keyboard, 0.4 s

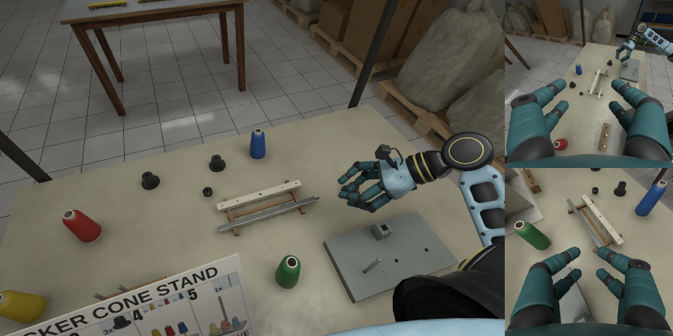R 221 475 315, -69 71 12, 19 1 98, 22, tips 19 -19 131, 19 19 131, -19 19 131, -19 -19 131. L -294 165 196, 67 49 55, 62 3 -78, 62, tips 19 39 131, 19 -39 131, -19 -39 131, -19 39 131. Base. Camera 638, 0 78 63, 100 0 0

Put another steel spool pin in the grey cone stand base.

R> a91 r4 w11 q9
